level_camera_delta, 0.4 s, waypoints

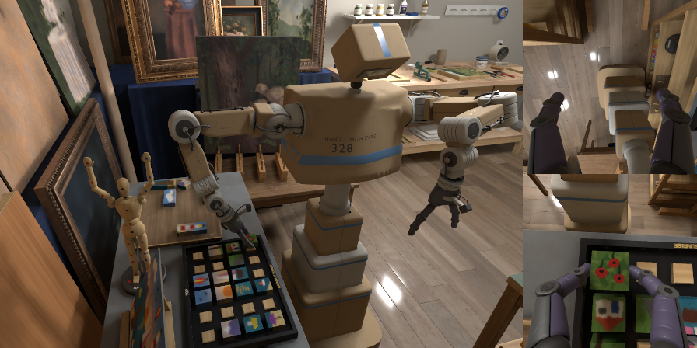R -30 847 960, 51 85 13, 25 0 -97, 46, tips 0 -31 146, 0 31 147. L 521 625 771, 0 100 0, -97 0 -25, 126, tips 0 75 146, 0 -74 147. Base. Camera 1648, 1 50 86, 100 -2 0

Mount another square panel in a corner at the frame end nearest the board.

R501516499500500500485t500510498i500486497 L500500500500500500500 B501500500
